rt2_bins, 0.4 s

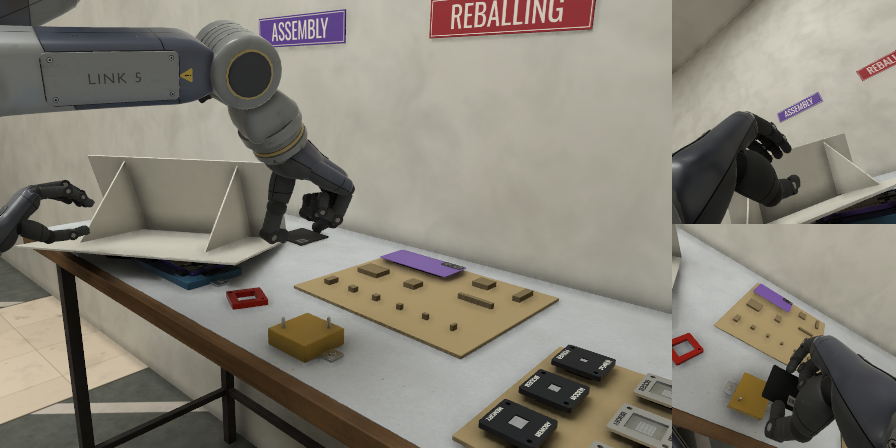R 209 -349 151, 8 14 -99, 92 -40 1, 25, tips 17 19 107, 17 73 107, 6 45 63, -10 43 56, -22 42 50. L 279 93 117, 89 -38 -26, -31 -7 -95, 30, tips 15 -25 124, 21 -69 125, 4 -69 125, -12 -70 122, -28 -72 109. Base. Camera -350 -633 335, 89 38 -25, 40 -92 1

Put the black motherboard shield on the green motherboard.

0 128 128 128 128 128 128 229 128 128 128 127 129 129 128 128 129 128 127 129 128 128 129 122 129 94 127 126 128 177 128 128 128 128 128 128 128 128 128 128 128 128 128 128 128 128 128 128
